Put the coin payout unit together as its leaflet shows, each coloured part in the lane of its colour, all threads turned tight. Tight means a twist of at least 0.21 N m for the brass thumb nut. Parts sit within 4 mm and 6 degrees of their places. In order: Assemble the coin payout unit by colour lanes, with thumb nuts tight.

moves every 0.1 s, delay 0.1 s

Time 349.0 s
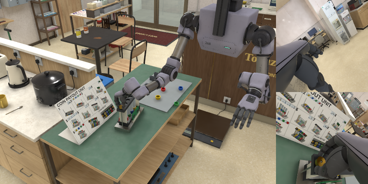C532 R464720570501600500425500567027t515525624i522568626m505566625r488543556l472540551e544683606 L610680477476594476557533575096t515512623i526395624m505394625r484394622l460398603e673696555

R500500501499443500500t500499500r500499505l500499504
R500500501499442501500i500500499r500499505l500499504
R500501500499442500500r500499504l500499504
R500501500499442500500r500499504l500499503
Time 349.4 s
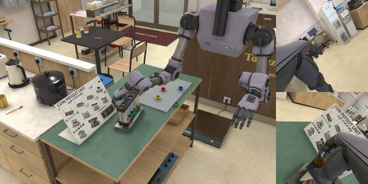C532 R464720570500600501400500502037t515521624i523573626m505572625r488542561l473539555e549691624 L610680477476594476557533575096t515512623i526395624m505394625r484394622l460398603e673696555

R500500500499442499500l500499502
R500500500499443499500
R500499500499442499500
R500500500499443498500
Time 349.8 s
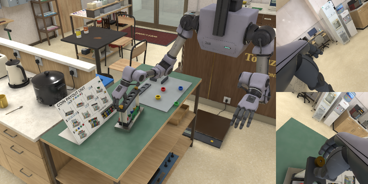C532 R464721570499600502430501428036t515521624i523572625m505572625r489540566l473538559e538689641 L610680477476594476557533575096t515512623i526395624m505394625r484394622l460398603e673696555

R500500500499442498500
R499499500499442498500
R499498500499443498500
R499499500499442498500
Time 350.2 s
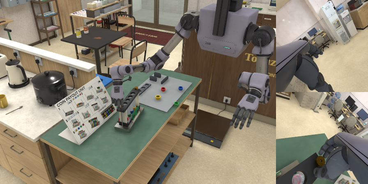C532 R464721570498600501514502401036t515521624i523572625m505572625r489540566l473538559e523679641 L610680477476594476557533575096t515512623i526395624m505394625r484394622l460398603e672696555

R500499499500444498500
R502499498500452498500
R502498498501462498500
R502499500501478499500
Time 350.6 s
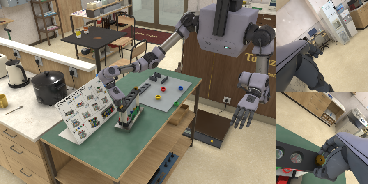C532 R464721570499600499578500438036t515521624i523572625m505572625r489540566l473538559e513665619 L609680477476594476557534575096t515512623i526395624m505394625r484394622l460398603e672696555

R502498500501491499500
hold
hold
hold
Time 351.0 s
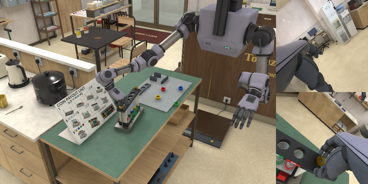C532 R464721570500600500589500455036t515521624i523572625m505572625r489540566l473538559e511657611 L610680477476594476557533575096t515512623i526395624m505394625r484394622l460398603e672696555

hold
hold
R501501500
hold
hold
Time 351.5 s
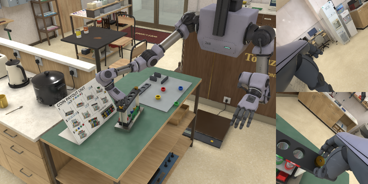C532 R464720570500600500589500455036t515521624i523572625m505572625r489540566l473538559e511657610 L610680477476594476557533575096t515512623i526395624m505394625r484394622l460398603e673696555

hold
R500500500500501500500t500502500m500498500
R500500501500503500500t500505500i500496500m500495500
R500500501500505500500t500508500i499493500m500491500
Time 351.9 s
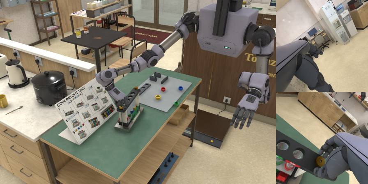C532 R465721570500600500589500454035t515522624i523572625m505571625r489540566l473538559e512658611 L610680477476594476557533575096t515512623i526395624m505394625r484394622l460398603e673696555

R500500501500509500500t500510500i499490500m500495500
R500500500500518500500t500504500i500496500m500495500
R500501500500528500500t500501499i500501500m500499499
R500501500500540501500t501506498i500499499m500497499r500500499l500500499
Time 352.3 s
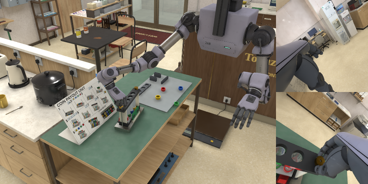C532 R464720570500600501579500438023t514527625i522566625m505565626r489540566l473538559e513663617 L609680477476594476557533575096t515512623i526395624m505394625r484394622l460398603e673696555

R500501501500550500500t502512497i500495499m500495498r500500497l500500497
R502500501499555500500t502514496i499493498m500493497
R501500500499557500500r500500497l500500497
R501501500499557500500i499493498r500500497l500500498
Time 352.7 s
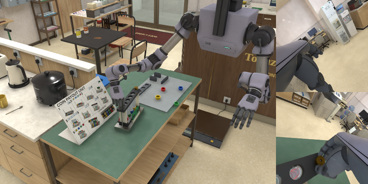C532 R464721570500600502520502402021t514529624i522566625m505563625r489540563l473538557e520676637 L609680477476594476557533575096t515512623i526395624m505394625r484394622l460398603e673696555

R501500499499556501500t503513497m500493498l500500498
R501500499499556501500r500500497l500500498
R501500499499556501500l500501498
R500500499500557501500r500501497l500501498
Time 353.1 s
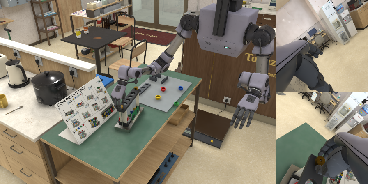C532 R464721570501600500444501417020t514529624i522566625m505563625r489540560l473538554e534686644 L609680477476594476557533575096t515512623i526395624m505394625r484394622l460398603e673696555

R500500499501556501500
R500500499501557501500
R500500499501557501500t503513496r500501498l500501499
R500500499501556501500
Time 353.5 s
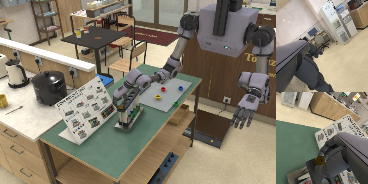C532 R464721571501600499402501482020t514529624i522566625m505563625r488541557l473539552e547692630 L610680477476594476557533575096t515512623i526395624m505394625r484394622l460398603e672696555

R500500499501556500500
R500500498502557500500
R499500498502557500500
R499500499502556500500
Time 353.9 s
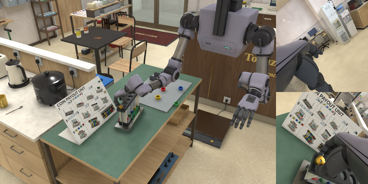C532 R465721570501600499418501558020t515529624i522565625m505563625r488542556l472539552e547686611 L610680477476594476557533575096t515512623i526395624m505394625r484394622l460398603e672696555

R500499499501555500500
R500499499501548500500
R500499500501537500500
R499499500501521500500
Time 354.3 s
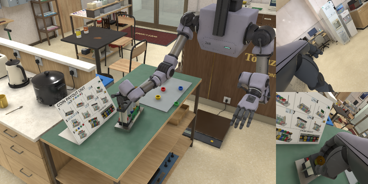C532 R465721570500600499475501597020t514529624i522565625m505563625r488542556l472539552e537673597 L610680477476594476557534575096t515512623i526395624m505394625r484394622l460398603e672696555

R499499500
hold
hold
R499500500500502499500t502507499i500497500m500497499
